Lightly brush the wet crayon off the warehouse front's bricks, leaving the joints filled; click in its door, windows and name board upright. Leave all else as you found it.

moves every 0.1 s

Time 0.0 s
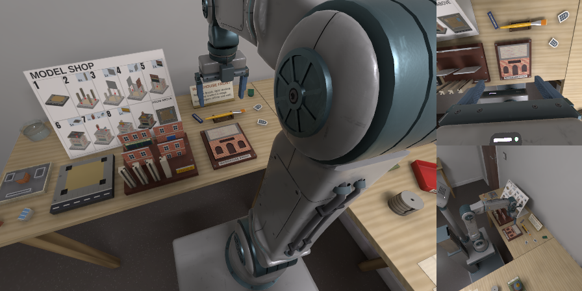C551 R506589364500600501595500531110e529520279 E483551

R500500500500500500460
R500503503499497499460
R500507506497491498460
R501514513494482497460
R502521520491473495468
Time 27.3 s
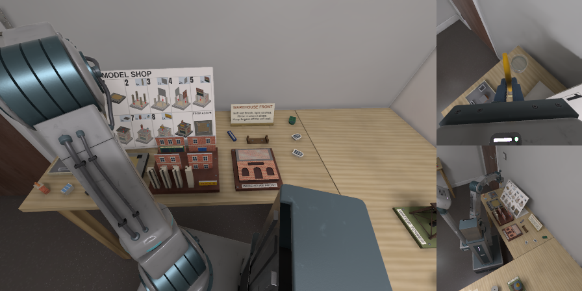C546 R373596398455582536560498580011e451531305 E424546

R472508548501508502500
R472508549501508502500
R473508549501507502500
R474508545501507502500
R478508538501506502500
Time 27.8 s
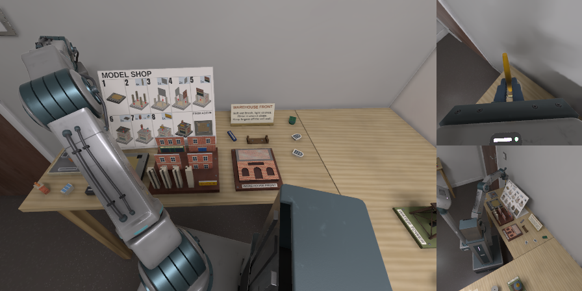C546 R359600421458580542570500572011e434550323 E424546

R485506526501504501500
R493504514
R498501505
hold
hold
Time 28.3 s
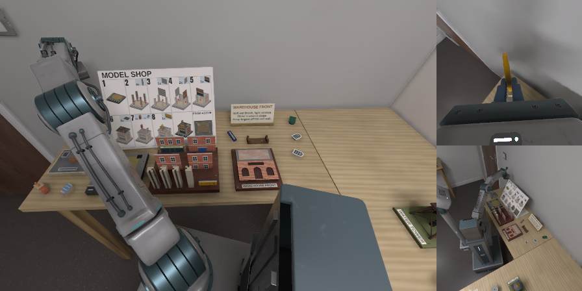C546 R355602428458580544572500569011e429559330 E424546

hold
hold
R502513498
R504526497
R508533500
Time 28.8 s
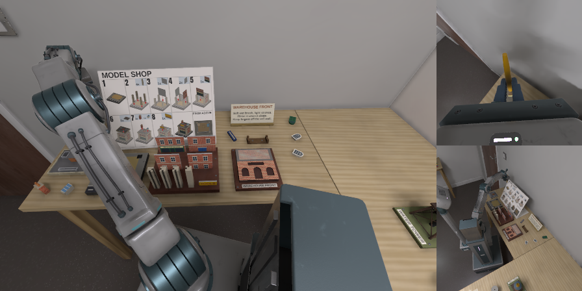C546 R355607427458580544572500569011e429557329 E424546

R511532503
R499523495
R487511486
R495502495500501500500
R511500510
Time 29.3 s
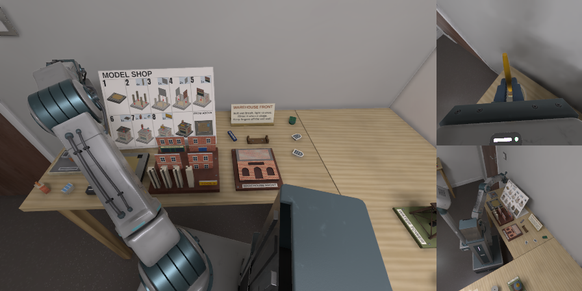C546 R356617426459580544573499568011e429557328 E424546

R505500505
R490500490
R495499495
R511500509
R505500504
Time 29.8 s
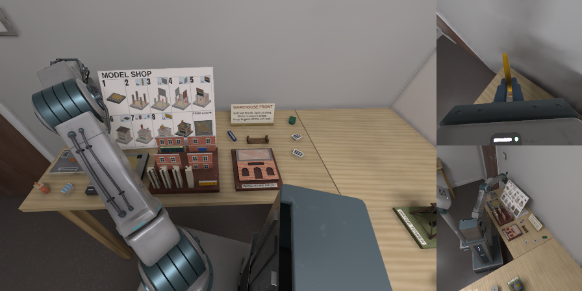C546 R358617427459580544573500568011e429557329 E424546

R489500490
R495497496
R511493511
R508477512
R494463501
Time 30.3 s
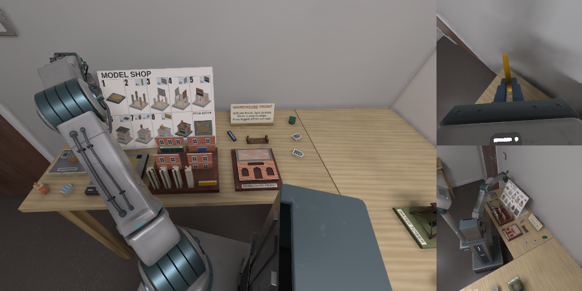C546 R357610428458580544573500569011e430557329 E424546

R493467492500499500500
R502481488500498499500
R514487479500497499500
R524485468500496499500
R531484460499494499500
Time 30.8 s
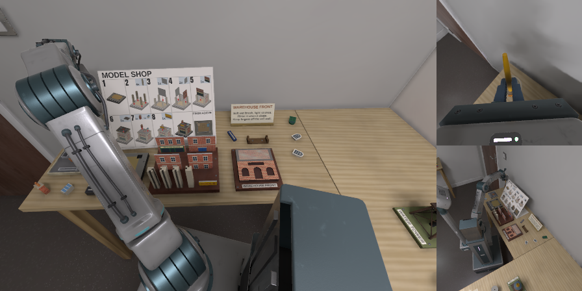C546 R361601419458580543570499572011e435547322 E424546

R533486457499494499500
R533487456499494498500
R533487455499493498500
R533487456499493498500
R534487457499494498500
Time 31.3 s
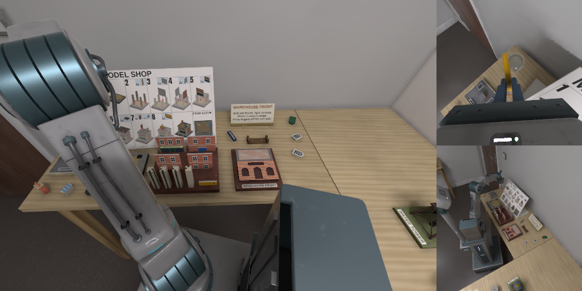C546 R381593394455581536560498580011e454530303 E424546

R534487457499494498500
R535488459499493498500
R540491466499493498500
R545494475499494498500
R551496484500494498500
